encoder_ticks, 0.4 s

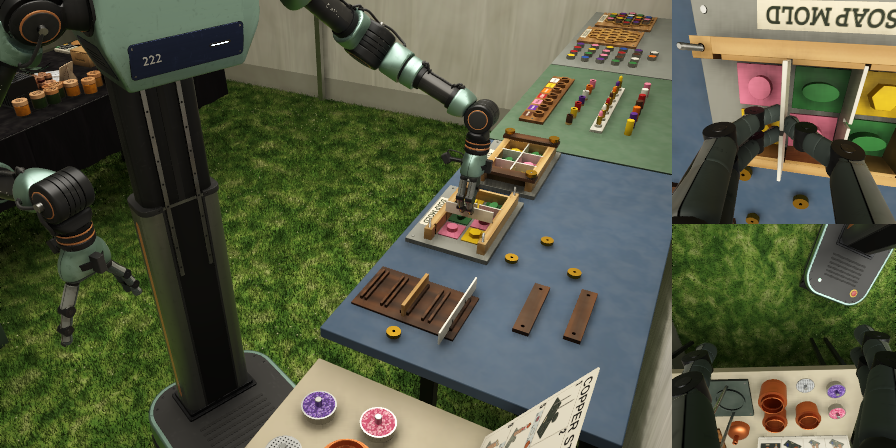R joints -28 33 132 29 -98 -91, 270 -309 192, 0 0 -100, -38 92 0, 126, tips 0 -75 146, 12 74 147, -12 74 147. L joints -7 49 64 63 -67 -93, 336 579 74, 3 -12 -99, -36 92 -12, 0, tips 0 6 145, 12 -8 147, -12 -8 146. Torso joints 931. Base. Camera 1168 -459 881, -67 50 -55, 62 79 -4
1728,2421,3545,2378,933,1010,126,0,-75,146,12,74,147,-12,74,147,1964,2609,2773,2764,1284,987,0,0,6,145,12,-8,147,-12,-8,146,931,0,0,2048

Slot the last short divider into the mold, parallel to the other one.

1728,2421,3545,2378,933,1010,126,0,-75,146,12,74,147,-12,74,147,1975,2599,2756,2755,1287,976,0,0,-23,126,12,18,133,-12,14,134,931,0,0,2048
